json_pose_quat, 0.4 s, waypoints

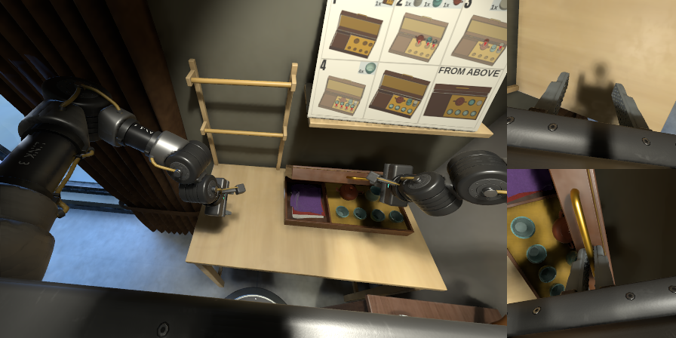R 509 -361 256, 69 -1 -72, 72 -2 69, 9. L 437 117 168, 33 -21 -92, -94 2 -34, 60. Base. Head 5 52. Camera 125 5 758, 62 5 -78, 8 -100 0
{"right": {"position": [0.509, -0.361, 0.256], "rotation": [0.264, 0.664, 0.650, 0.261], "gripper": 0.009}, "left": {"position": [0.437, 0.117, 0.168], "rotation": [0.047, -0.674, 0.711, -0.195], "gripper": 0.060}, "base": [0.000, 0.000, 0.000], "head": [0.079, 0.899]}

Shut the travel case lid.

{"right": {"position": [0.484, -0.359, 0.235], "rotation": [0.224, 0.676, 0.665, 0.224], "gripper": 0.007}, "head": [0.078, 0.898]}
